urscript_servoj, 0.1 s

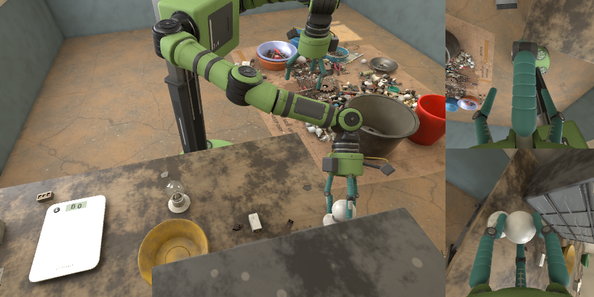R joints 82 14 -97 32 -139 76 2, 716 -360 78, 36 -69 -63, 30 -56 77, 51. L joints 103 3 -85 74 101 -99 72, 473 -50 210, 0 0 -100, 0 -100 0, 102. Torso joints 709. Camera 643 -770 669, -39 55 -74, 84 54 -4
servoj([1.4352, 0.2495, -1.6866, 0.5582, -2.4190, 1.3206, 0.0387]) # right
rq_move(127) # right
servoj([1.8013, 0.0573, -1.4820, 1.2922, 1.7663, -1.7291, 1.2633]) # left
rq_move(0) # left
set_torso([0.709])

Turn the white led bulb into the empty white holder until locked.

servoj([1.4251, 0.2403, -1.6891, 0.5358, -2.4200, 1.3048, 0.0384]) # right
rq_move(84) # right
servoj([1.7996, 0.0533, -1.4837, 1.2833, 1.7650, -1.7289, 1.2579]) # left
